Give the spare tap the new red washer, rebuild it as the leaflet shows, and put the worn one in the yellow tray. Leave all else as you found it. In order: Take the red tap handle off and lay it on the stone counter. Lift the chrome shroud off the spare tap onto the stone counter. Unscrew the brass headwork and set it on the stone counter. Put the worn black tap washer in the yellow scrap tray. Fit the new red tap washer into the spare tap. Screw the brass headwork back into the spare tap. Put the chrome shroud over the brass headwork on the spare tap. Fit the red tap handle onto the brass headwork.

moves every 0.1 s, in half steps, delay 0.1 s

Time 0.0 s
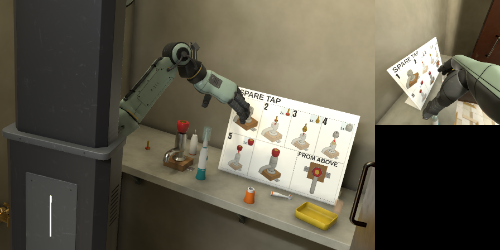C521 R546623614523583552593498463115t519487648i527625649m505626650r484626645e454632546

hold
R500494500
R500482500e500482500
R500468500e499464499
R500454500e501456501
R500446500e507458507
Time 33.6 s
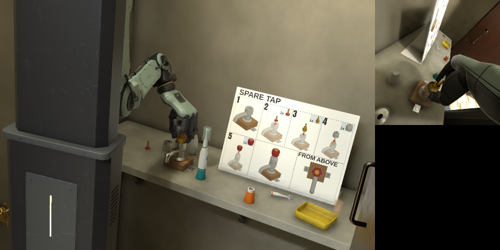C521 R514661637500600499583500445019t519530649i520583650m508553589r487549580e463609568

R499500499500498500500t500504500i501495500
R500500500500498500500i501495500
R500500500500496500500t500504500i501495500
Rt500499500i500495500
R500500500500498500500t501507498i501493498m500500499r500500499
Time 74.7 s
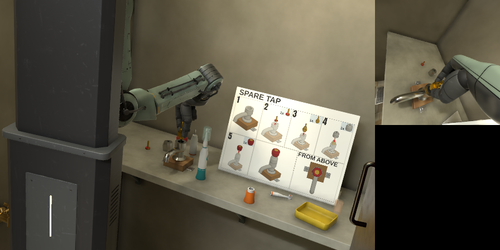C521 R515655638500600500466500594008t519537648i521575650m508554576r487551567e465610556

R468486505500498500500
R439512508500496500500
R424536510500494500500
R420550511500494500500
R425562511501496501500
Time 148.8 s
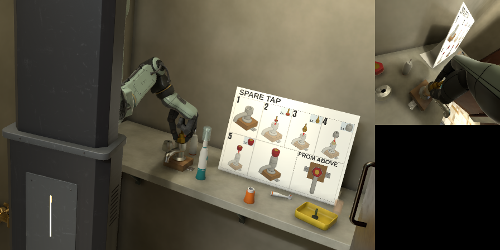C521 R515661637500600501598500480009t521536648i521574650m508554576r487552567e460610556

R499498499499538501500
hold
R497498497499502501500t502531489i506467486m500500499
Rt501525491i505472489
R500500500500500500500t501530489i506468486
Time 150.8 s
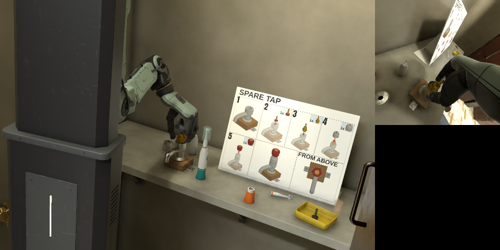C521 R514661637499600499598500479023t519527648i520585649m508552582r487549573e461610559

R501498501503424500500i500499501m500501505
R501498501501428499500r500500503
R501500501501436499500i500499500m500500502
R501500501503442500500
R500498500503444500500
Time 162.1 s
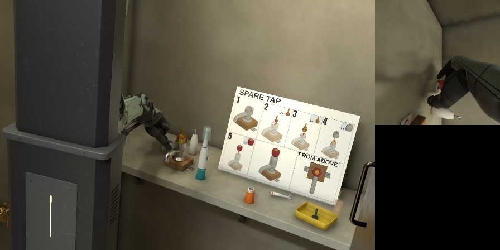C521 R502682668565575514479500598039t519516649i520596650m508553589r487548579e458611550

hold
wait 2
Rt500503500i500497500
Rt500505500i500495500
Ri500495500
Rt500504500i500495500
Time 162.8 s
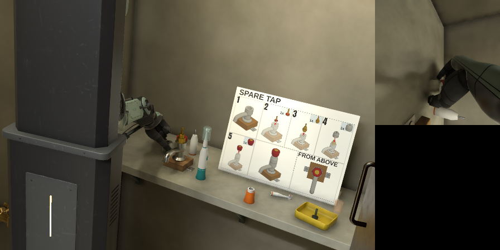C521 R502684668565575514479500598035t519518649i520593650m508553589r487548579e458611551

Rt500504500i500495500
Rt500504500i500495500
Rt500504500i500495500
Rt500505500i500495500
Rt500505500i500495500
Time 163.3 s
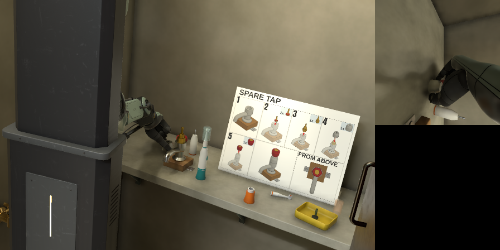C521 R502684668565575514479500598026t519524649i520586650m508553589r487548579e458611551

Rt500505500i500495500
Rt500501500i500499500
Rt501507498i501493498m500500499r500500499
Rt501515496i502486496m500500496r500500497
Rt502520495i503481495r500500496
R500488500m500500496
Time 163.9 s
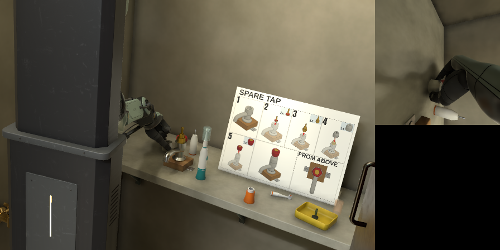C521 R502684668565575514479500598020t519529649i520582650m508553588r487548578e458611551

R500466497m500500496r500500497
R503442491500506500500m500500496r500500497
R508424480500514500500m500500496r500500497
R514414466500524500500m500500496r500501497
R519412454499532499500
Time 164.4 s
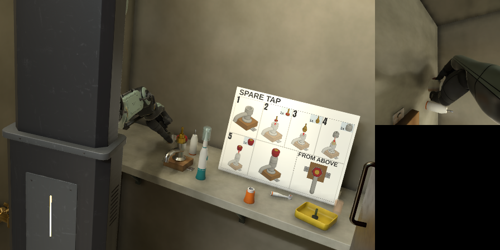C521 R503670665565575510486499599019t519529648i521582650m508553581r487548572e457611546

R523418447499538499500m500500497r500501497
R525426446499540499500
R525436443499540499500m500501498r500501497
R526446444499540499500
R525456449499538499500
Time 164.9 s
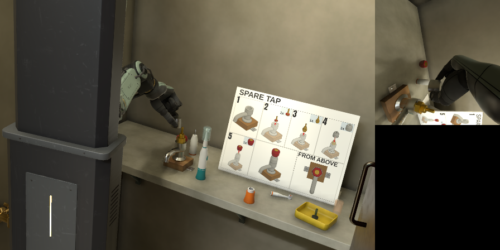C521 R508651651565575490516499599019t519529648i521582650m508553577r487550569e457610541

R522462452499536499500r500501499
R518476462499528499500
R512496476499518499500
R505508489499510499500
R501510496
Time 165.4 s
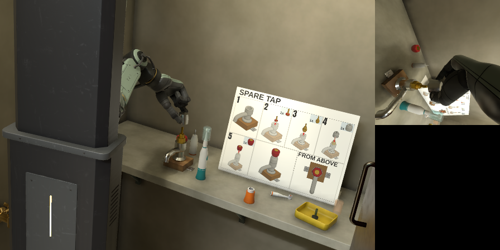C521 R513644639560576473542499591019t519529648i521582650m508554576r487551567e457610541

R500506500
hold
hold
hold
R500510500
R500520500
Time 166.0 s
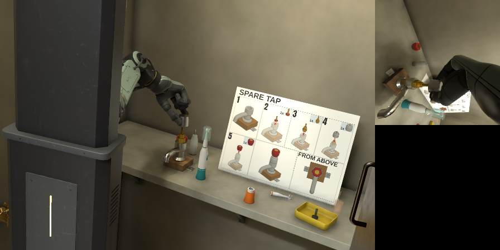C521 R513645638560575471544500590019t519529648i521582650m508554576r487551567e457610542

R500528500
R500530500
R500532500
R500532500
R500532500500500500500
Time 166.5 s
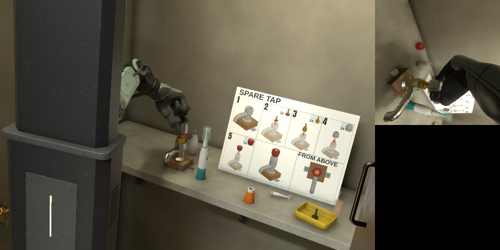C521 R513652638560575471544500590019t519529648i521582650m508554576r487551567e457610541

R500532500
R500528500
R499524499
R499516499
hold
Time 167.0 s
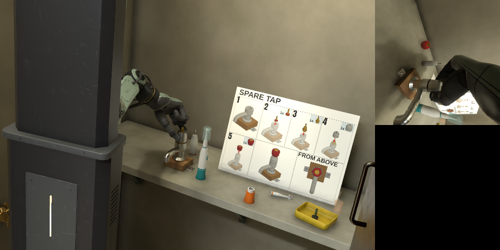C521 R513660638560575471544500590019t519529648i521582650m508554576r487551567e457610541

hold
Rt501510498i501491498
R501502499499498501500t500499500i500499500
Ri500501500
R500500500500498500500t500499500
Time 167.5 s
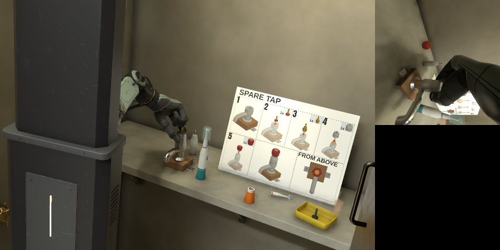C521 R513661638560575471543500590022t519527649i520583650m508554576r487551567e457610541

R500500500500496500500i500501500
Rt500499500
R500500500500498500500t500495500i500505500m500500501r500500501
R499498501500498500500t501491500i500510500m500499506r500498506
R487486504t501489500i500512500m500500507r500497508
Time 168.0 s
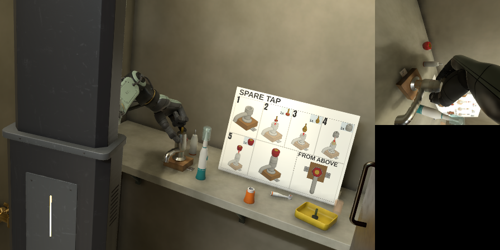C521 R513661638560575473541500591027t519524649i520586650m508554577r487551568e456610540

R473476513t500492500i499509500m500500507r500497508
R464470534500498500500m500500507r500499506
R464474554500496500500m500499506r500500504
R484496574499494499500r500501503
R505522586499494499500
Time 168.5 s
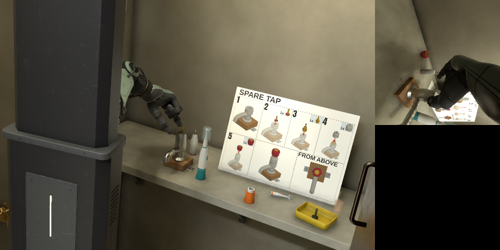C521 R506655647561575474538500592041t519515649i519597650m508552588r487548578e458611545

R515534593500492500500r500500501
R517536592501490499500
R517534589501490499500
R517534589501490499500
R515532582501492501500
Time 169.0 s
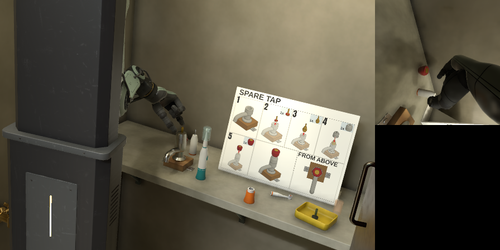C521 R511665675565573478531501595041t519514649i519597650m508552589r487548580e460608573

R514528572501492501500
R512522554
R508516535503494500500
R503508517
R501502504
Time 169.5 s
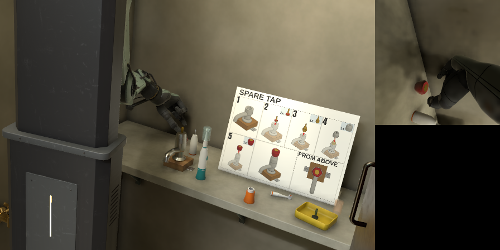C521 R514670688566573481527500596041t519515649i519597650m508552589r487548580e462604585

hold
R500500500500500500500
R500500500
hold
hold
hold
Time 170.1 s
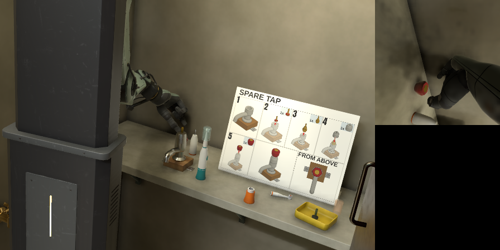C521 R514670688566573482526500596041t519515649i519597650m508552589r487548580e462604585

hold
R500516494500498500500
R501532490500496500500
R505540489
R506540491500498500500
R507536496
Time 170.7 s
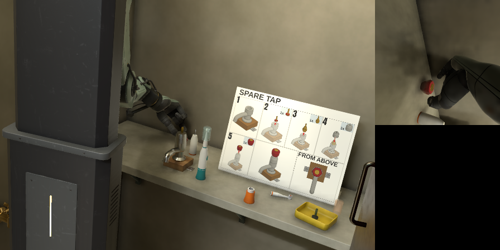C521 R514677686566573483525500597041t519515649i519597650m508552589r487548580e462604585

R507530498
R504516499
hold
hold
hold
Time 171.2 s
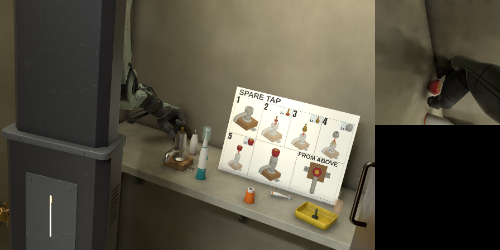C521 R515682686566573483524500597041t519515649i519597650m508552589r487548580e463604586

Rt500502500i500498500
Rt500505500i500495500
hold
Rt500505500i500495500
Rt500504500i500495500
Rt500504500i500495500
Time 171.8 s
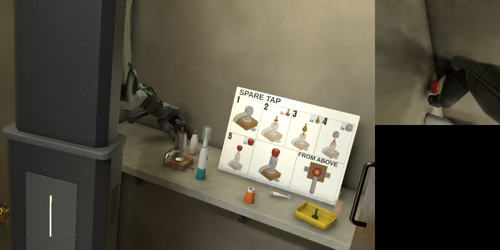C521 R515682686566573483524500597034t519519649i519592650m508552589r487548580e463604586

Rt500503500i500495500
Rt500504500i500495500
Rt500504500i500495500
Rt500504500i500495500
Rt501509498i501491498
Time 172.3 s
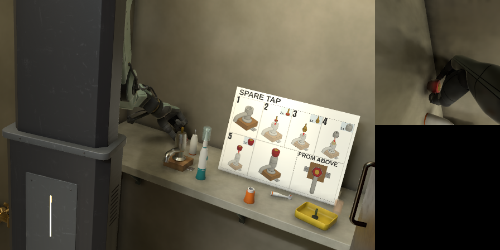C521 R515682686566573483524500597025t519524649i519586650m508552589r487548580e463604586

Rt503529492i505471491m500500497r500500497
Rt505547482i508455480m500500496r500500496
Rt506551478i510451476
R500496500t506552478i509450476m500500496r500500497
R500480500m500500496r500500497
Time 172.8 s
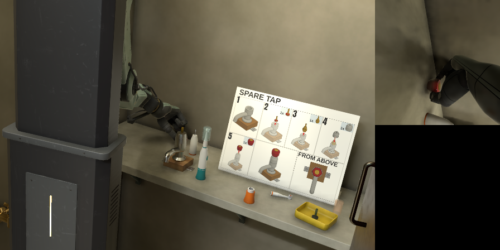C521 R515682686566573483524500597021t519529648i520585649m508552585r487548575e463604586

R500462497t507549478i510448475m500500496r500500497
R497442483t507549479m500500496r500501497
R494430466500502500500t507548479m500500496r500501497
R491430446500504500500
R489434431500506500500m500501497r500501497
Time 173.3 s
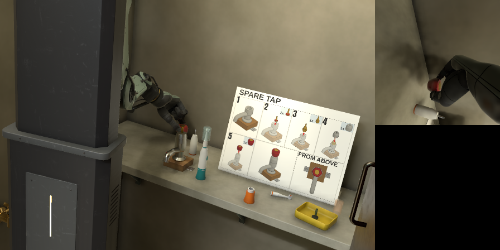C521 R514668681566573483525500597020t519530648i520586649m508552579r487549571e462607578

R489438422499506499500
R489438422499506499500
R489438422499508499500m500501499r500502498
R489440422499508499500
R495444419499510499500
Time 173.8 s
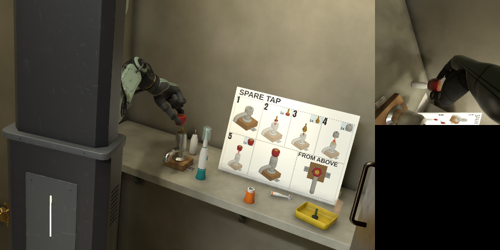C521 R511651660565574481530499596021t519530648i520586649m508554576r487551568e459610557

R504452418497512500500
R514464425497514500500
R520478436497514497500
R515498459497510497500
R508512480
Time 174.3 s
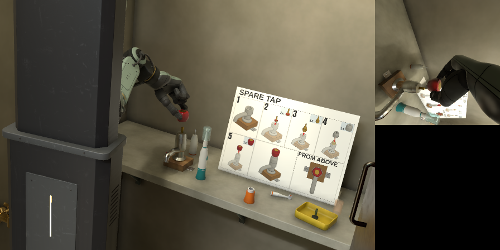C521 R513641640563573474539500592021t519530648i520586649m508554576r487552567e457610542

R504514493
R501508499
hold
hold
hold
R500504497503500503500
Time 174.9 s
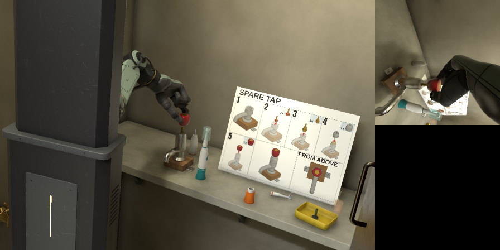C521 R513643638563573473540500592021t519530648i520586649m508554576r487552567e457610541

R500508497506500503500
R501510496506500503500
R501512496506500503500
R501518499
R500522500
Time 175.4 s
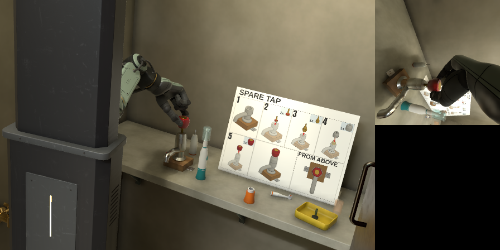C521 R514647638561576476540497592021t519530648i520586649m508554576r487552567e456610538

R500524500
R500524500
R499524499
R500530500
R501530499t510548479i510448476
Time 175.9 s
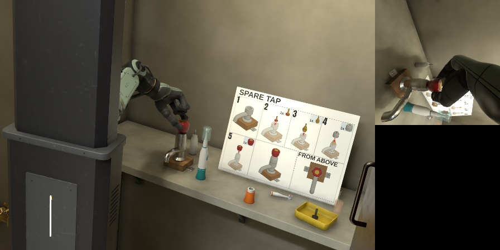C521 R513650638562575477540496592021t515530647i520586649m508554576r487552567e456610538

hold
R503526500
hold
R503524500
R503516500
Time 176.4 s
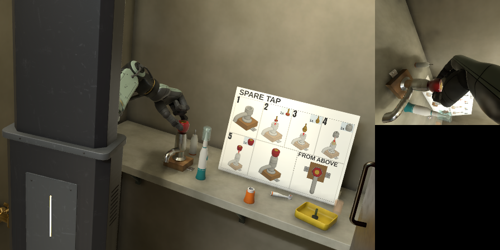C521 R513650638562575477540495591020t512531647i520586649m508554576r487552567e456610537

R503506500
R503498500
R503490500
R501490501499500501500
hold
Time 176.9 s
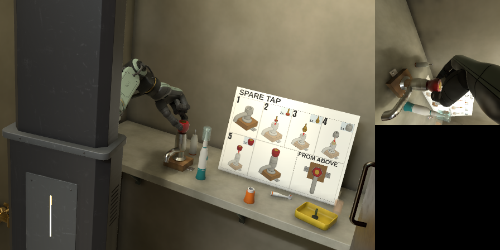C521 R513650638561576476540497592021t517530647i521586649m508554576r487552567e456610537

hold
R499500499
Rt507549478
hold
hold
R500500500500500500500
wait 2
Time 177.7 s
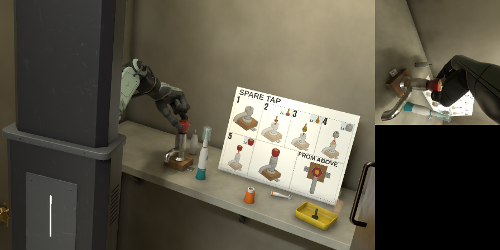C521 R513650637561576476540497592021t516530647i521586649m508554576r487552567e456610537

hold
R500500500500500500500t507548479i509447476
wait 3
R500496500t505539485i507456483
R501492501499498501500t501516496i502482496
Rt500499500i500501500
R500494500500498500500
hold
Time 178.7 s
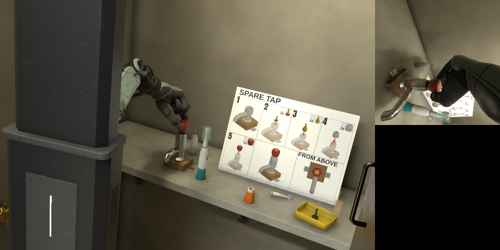C521 R514649638561576477539497592023t517528648i521586649m508554576r487552567e456610537

R499496499500498500500t499501499i500501500
R500500500500496500500t499499499i500502500
R499498501t500494500i500507500m500499503r500499503
R489486503t502487500i500511500m500499507r500498506
R479470507t503486501i499512500r500499506
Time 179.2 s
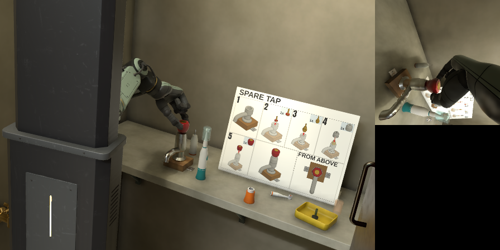C521 R514648638561576478537497593028t516525647i520591650m508554576r487552568e456610536

R469456517497498500500t502488501i499512500m500500507r500499507
R459450525497496500500t501493501m500500507r500499506
R454454530497494500500i500503500m500499506r500498505
R457460533496494501500t501499500r500499503
R465472527497494503500i500498500
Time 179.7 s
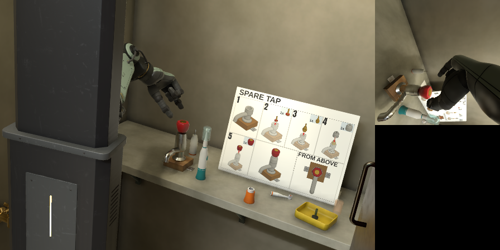C521 R504637643562576479534498594051t519509649i519606650m508553588r487549578e458610541

R475482520497496503500i500498500m500500501
R487490510i500497500
hold
hold
hold
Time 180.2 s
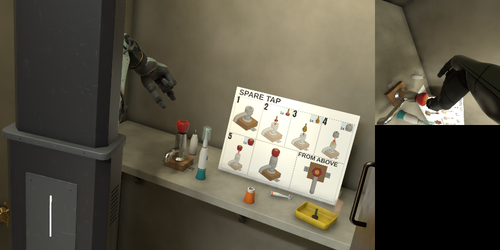C521 R499633648562576480531500595050t520509649i520603650m508552590r487549579e458611547

hold
hold
hold
hold
hold
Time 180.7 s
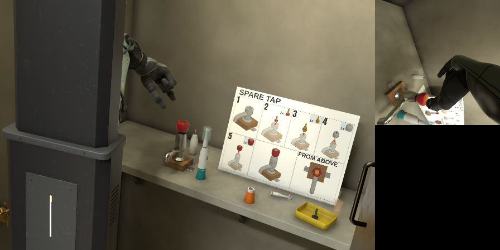C521 R499633648562576480531500595049t520509649i520603650m508552590r487549579e458611547

hold
hold
hold
hold
hold
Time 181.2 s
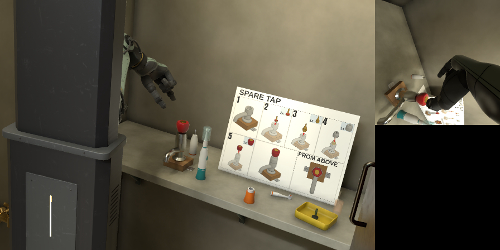C521 R499633648562576480531500595049t520509649i520603650m508552590r487549579e458611547

done
